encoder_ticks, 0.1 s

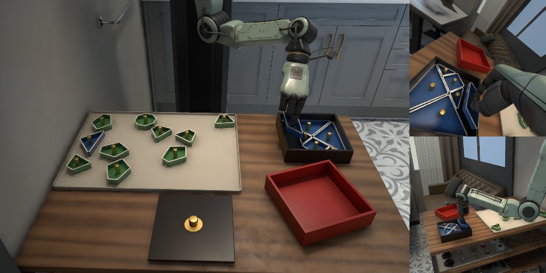R joints -60 9 99 -36 -90 60, 433 379 88, 4 -2 -100, 99 -11 4, 0, tips 19 42 149, 22 69 150, 8 54 76, -13 51 67. Torso joints 726. Camera 1348 238 707, -78 -12 -62, -15 99 0
1367,2148,3174,1640,1023,2734,0,19,42,149,22,69,150,8,54,76,-13,51,67,726

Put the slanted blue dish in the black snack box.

1369,2139,3160,1640,1044,2746,0,20,50,146,23,61,148,8,54,76,-13,51,67,726
